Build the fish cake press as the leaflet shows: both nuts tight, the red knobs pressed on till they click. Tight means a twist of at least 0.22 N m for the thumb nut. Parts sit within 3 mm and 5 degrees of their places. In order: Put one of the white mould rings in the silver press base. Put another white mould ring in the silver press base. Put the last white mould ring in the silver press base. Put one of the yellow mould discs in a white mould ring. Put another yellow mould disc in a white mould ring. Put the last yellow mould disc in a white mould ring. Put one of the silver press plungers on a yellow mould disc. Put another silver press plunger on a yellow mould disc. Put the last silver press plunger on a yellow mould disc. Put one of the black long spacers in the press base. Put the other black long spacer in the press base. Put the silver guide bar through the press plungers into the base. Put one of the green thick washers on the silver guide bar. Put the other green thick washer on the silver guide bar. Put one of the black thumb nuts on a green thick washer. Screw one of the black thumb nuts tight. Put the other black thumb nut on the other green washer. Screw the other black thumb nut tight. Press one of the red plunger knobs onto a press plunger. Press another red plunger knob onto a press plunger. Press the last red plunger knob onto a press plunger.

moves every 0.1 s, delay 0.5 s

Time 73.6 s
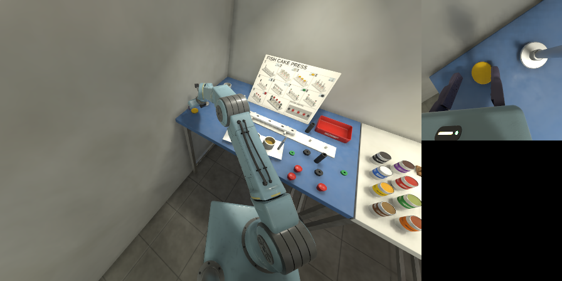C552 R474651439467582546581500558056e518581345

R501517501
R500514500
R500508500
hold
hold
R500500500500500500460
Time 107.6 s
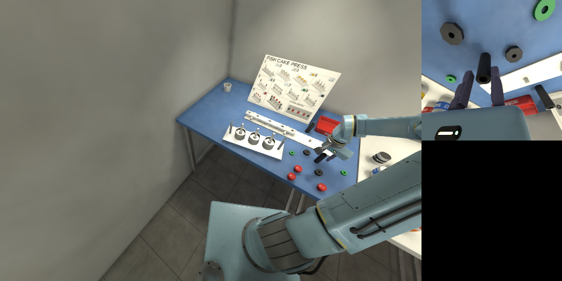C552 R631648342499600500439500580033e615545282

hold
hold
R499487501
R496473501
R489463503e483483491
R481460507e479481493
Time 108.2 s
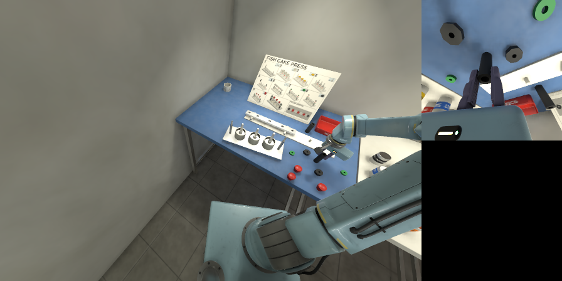C552 R631648342499600500439500580021e615544282

R471463510499500500500e475481497
R464469512e474483501
R460476513e475486503
R457479514e476488504
R456481515e478489505
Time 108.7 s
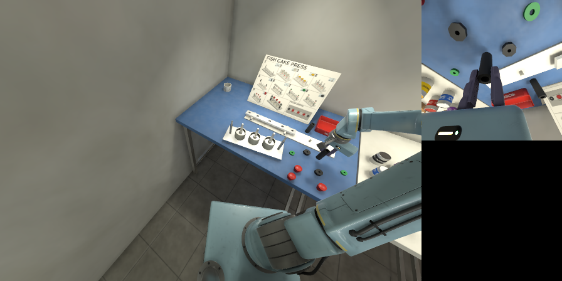C552 R628636343499600500440500580021e607537279

R457481515
R457482514
R459484514
R469493511
R480502507
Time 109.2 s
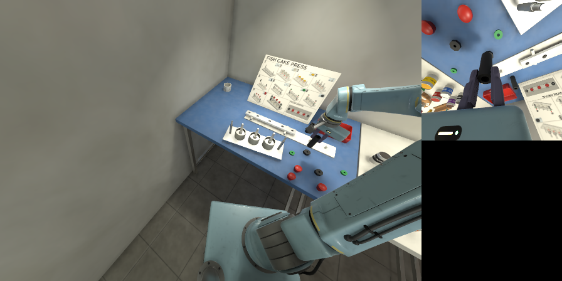C552 R607621350500600499440500580021e594530280

R492504503
hold
R500500500
R500500500
R500501500
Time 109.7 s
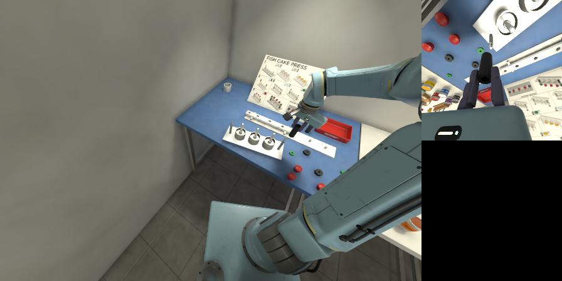C552 R587615356500600499440501580021e585527284

R500506499
R499512499
R499513499e507504503
R499512500
R500517500
R500524500
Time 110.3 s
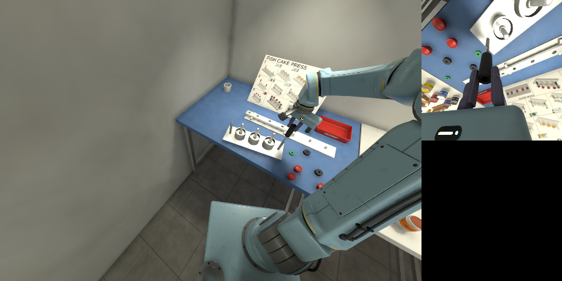C552 R586615357500600500440500580021e585527285

R500527500
R500527499
R500527500
R500527500e511511512
R499525500
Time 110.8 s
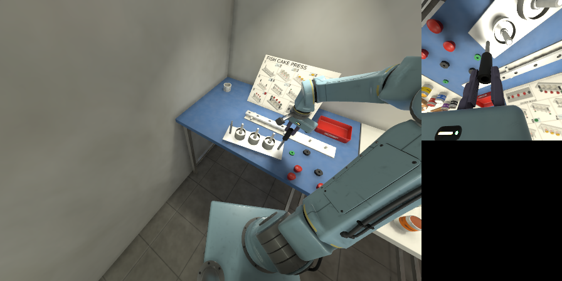C552 R586625356500600499440500580021e589530288

R500522499
R500513499
hold
hold
R499501499500500500510
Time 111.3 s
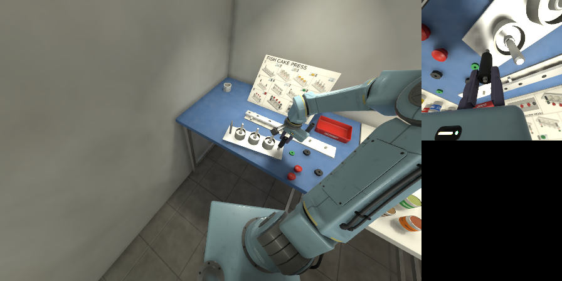C552 R586639356500600499440500580021e594536295

R499501499500500500508
hold
hold
R500499500
R500498501
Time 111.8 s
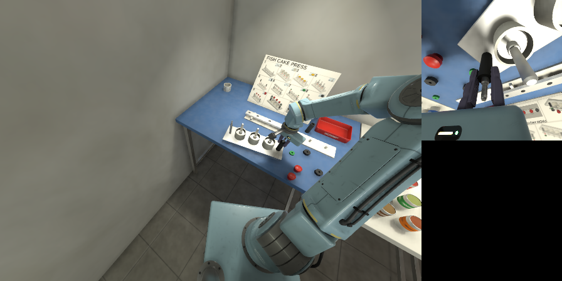C552 R586643356500600500439501580022e595537297

R500491502
R500478501
R500465500
R500455500
R507457504500500500503e492489482
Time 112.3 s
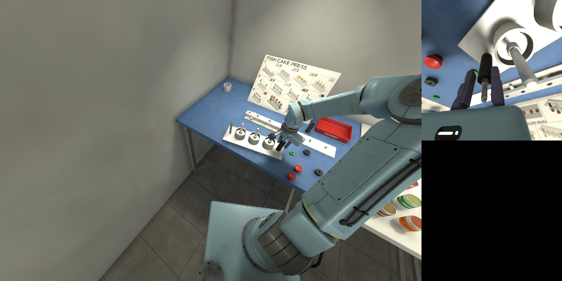C552 R586643356500600499439501580029e595537297

R518466511
R530483519
R537501524
R541513527
R543516528
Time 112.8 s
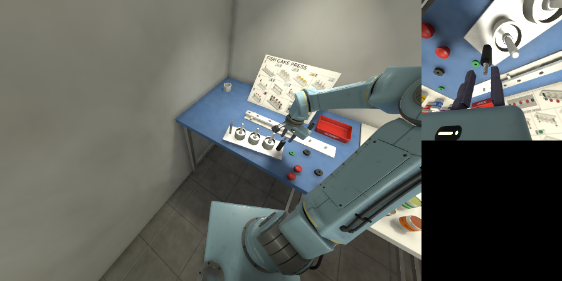C552 R586627357500600500440500580029e589530288

R542516527e527529522
R542516527
R543516526
R542515527
R542516527
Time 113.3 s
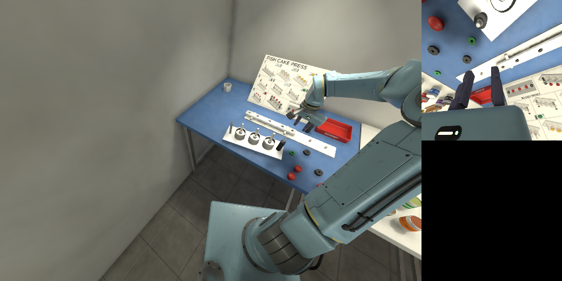C552 R603623368500600499439500580032e599539296

R541516526501501500500
R536516523
R526516516
R515512510
R507505504
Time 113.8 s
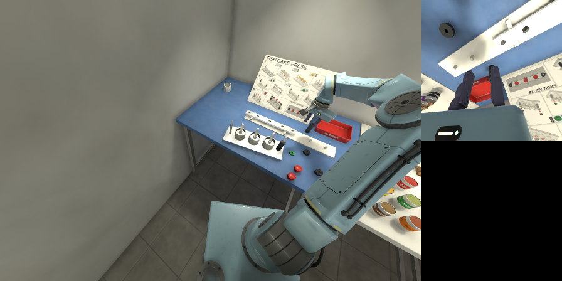C552 R628632385500600499439500579032e610557309

hold
hold
hold
R499510502
R499519503e505511503
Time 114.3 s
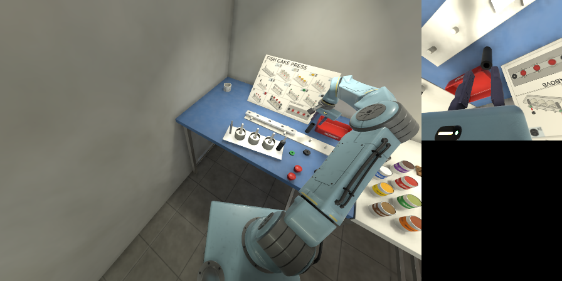C553 R640638393499600500440500580032e614570318

R499523502e506512502
R500519500e505509501
R500511500500500499500
hold
hold
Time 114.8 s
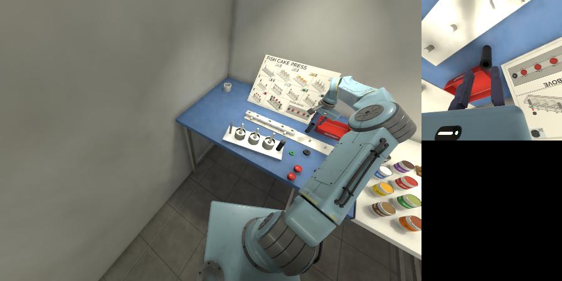C552 R640641394500600500440500580032e615572319

R500500499500500500468
hold
hold
hold
hold
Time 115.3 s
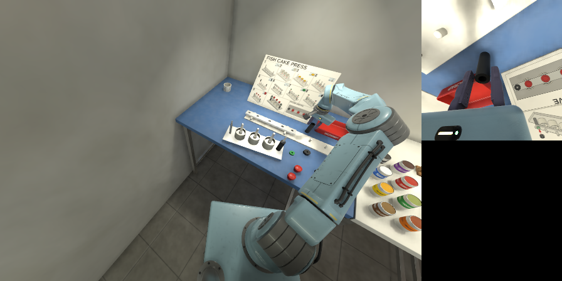C552 R640647394500600500440500580032e616575319

hold
R497487500
R490474500
R476467499
R463471498
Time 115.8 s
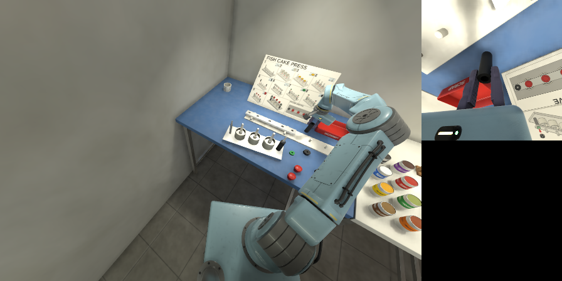C552 R640647394500600500440500580022e616574319

R455477497
R450483497e483474492
R448487497e484478494
R449489496
R448488496500499501500
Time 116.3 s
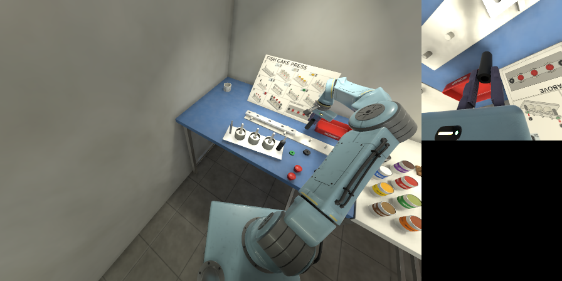C552 R633637393501600500440500580022e610564316

R448488497
R448489497
R448489496e479486499
R449489496e480488500
R449489496e479489501
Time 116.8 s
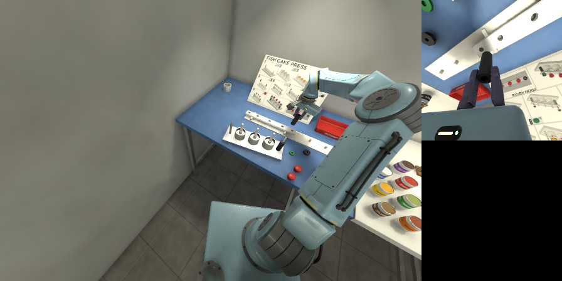C552 R606629391501600500440500580022e600551313

R449489497
R448488497
R448489496
R448489496
R448489496e479495505
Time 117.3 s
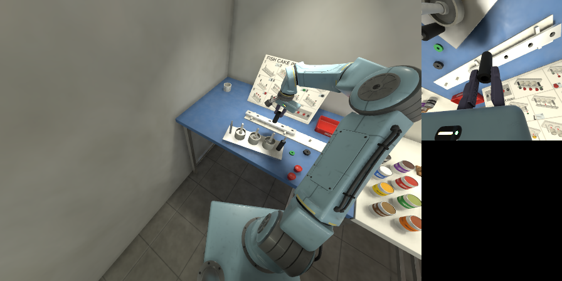C552 R575622388500600500439500579022e588543312

R449489496499500501500
R449490496
R450492496
R462498497
R477505499
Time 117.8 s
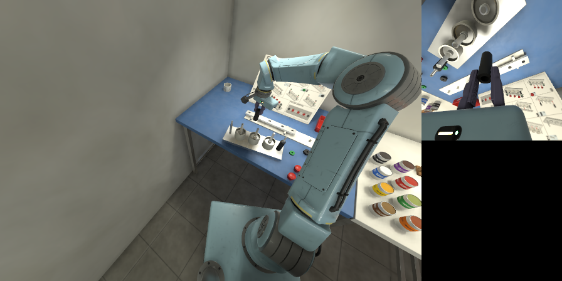C552 R547616386501600501439500580022e575539314

R489506500
hold
hold
hold
R501506499500500498500
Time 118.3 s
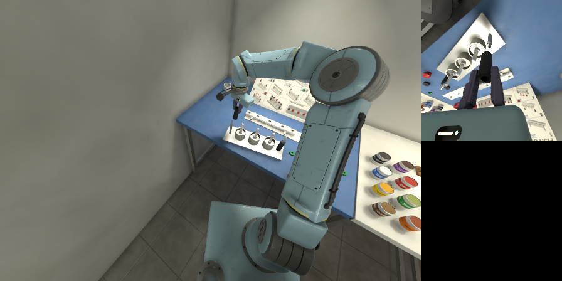C552 R525614384500600500439500580022e565538317

R502512499500500497500e501504505
R502513500
R502513500
R500517499
R500523500
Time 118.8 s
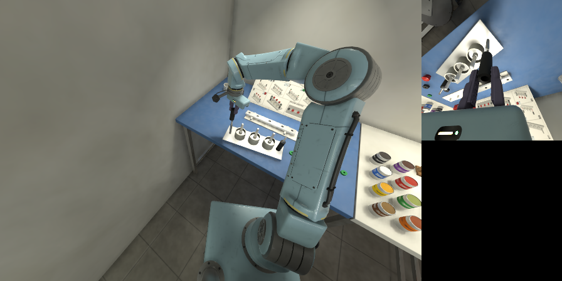C552 R524615384500600500439500580022e564539317

R501527500
R501527499
R500527499
R501527499e502513512
R501525498e503513512
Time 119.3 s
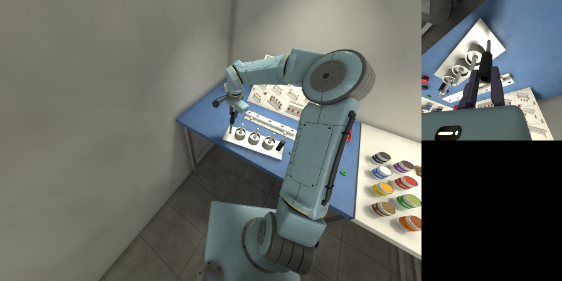C552 R525624383502600500439501580022e565542321

R501523498
R501515498
hold
hold
R500492498
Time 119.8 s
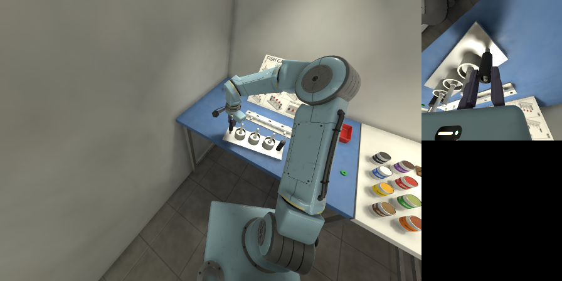C553 R525638384502600500439501579021e566547327

R501483497
R501476498
R501477498
R501476498
R501477498
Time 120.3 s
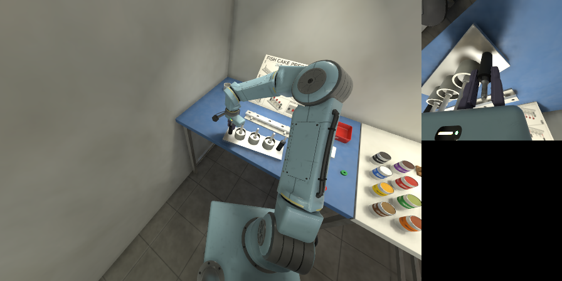C553 R525642383502600500439501579021e566548327

R501477498
R501477499499500499500
R502477499
R502477499e501494493
R501477499
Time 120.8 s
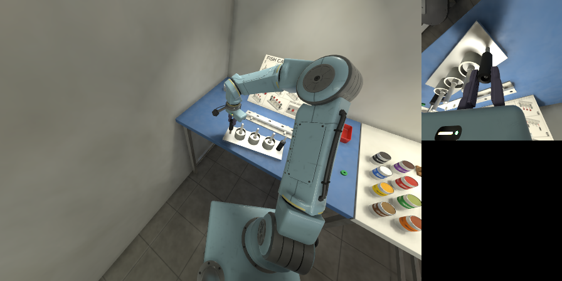C553 R525630383502600501439501579021e565543322

R500481500
R500488499
R500496500
hold
hold
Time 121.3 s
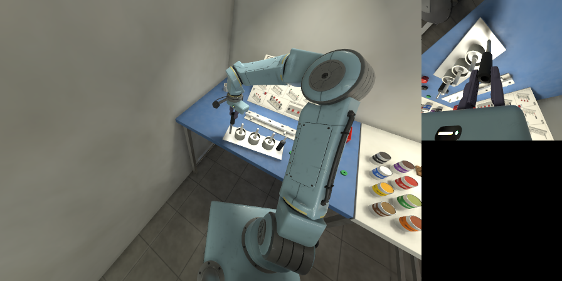C553 R525619383503600500439502579021e565540318

R498506500
R496511500499500501500
R497512500
R500512500
R500518500
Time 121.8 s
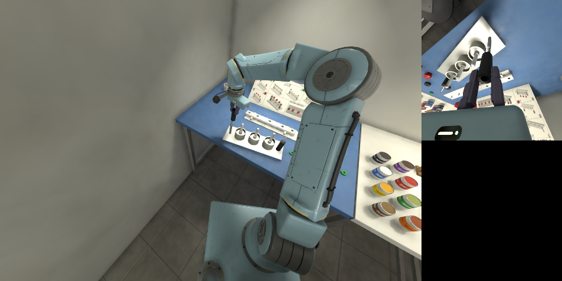C552 R525615383503600500439502579021e564539317

R500524500
R500527500
R500528499e505512511
R500527499
R500526498
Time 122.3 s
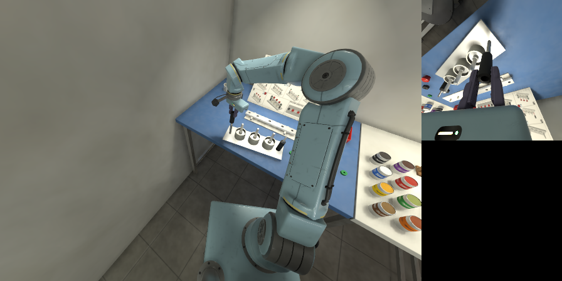C552 R524623383502600499439502579021e564541320

R500525498
R499524498
R499515497
R499506497
hold
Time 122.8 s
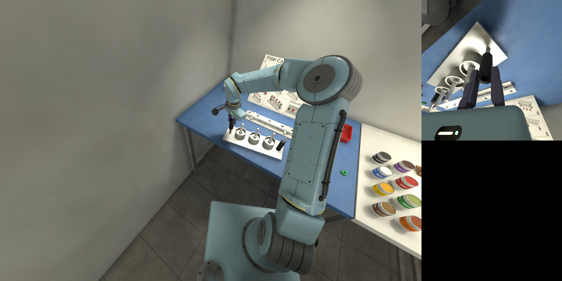C553 R524637384502600499439502579021e566546326

hold
R499492497
R499483497
R499476498
R500476498
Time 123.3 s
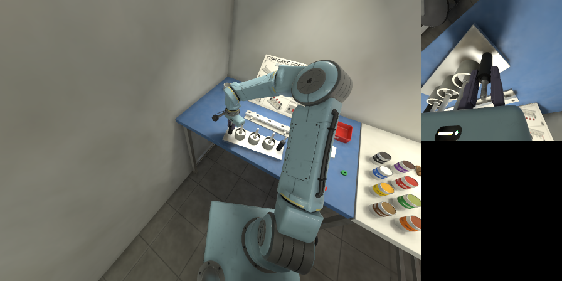C553 R525643384502600499439502579021e565549328

R500477498
R500477498e502492492
R500477498
R500476499
R500477499
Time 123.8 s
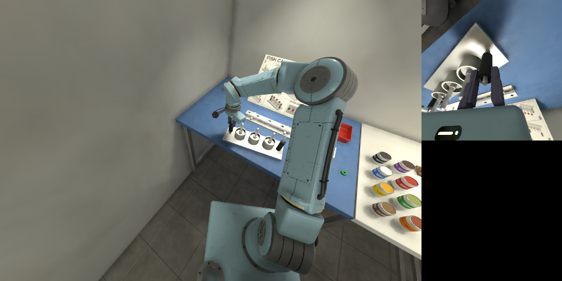C553 R525635383502600499439502579021e565545325

R501477499
R501479500
R500482500
R500488500
hold
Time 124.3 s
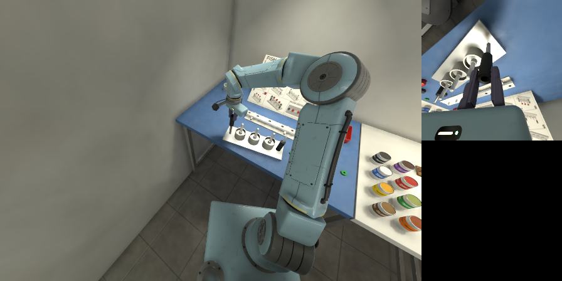C552 R524623383502600499439502579021e565541320

hold
hold
R499506500499500501500
R498511501
R499513501499500501500
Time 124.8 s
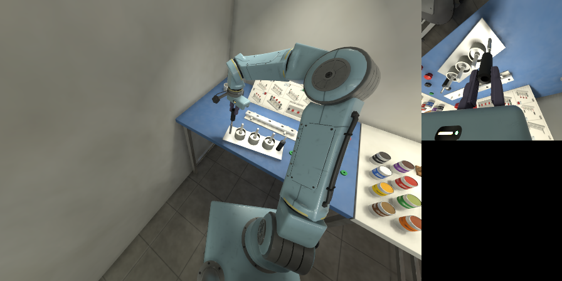C552 R525615383502600499439502579021e564539317

R499512500
R500518500
R500524500e505509509
R501527499
R501529499
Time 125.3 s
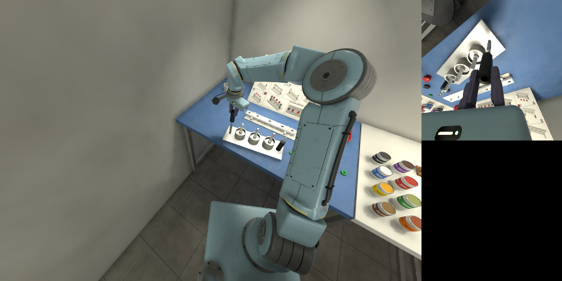C552 R524620383501600497439503579021e564540319

R500528499
R500526498
R500525498
R500523498
R499515497
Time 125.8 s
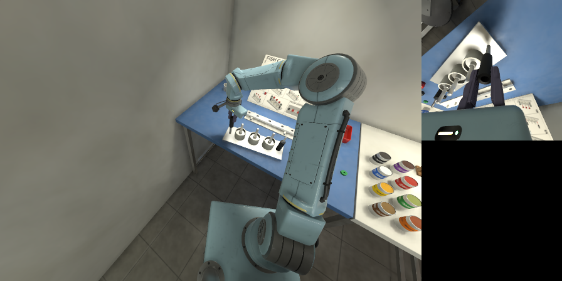C553 R524632383501600498439502579021e566545324

R499506497
hold
hold
R499493497e501498497
R499484498
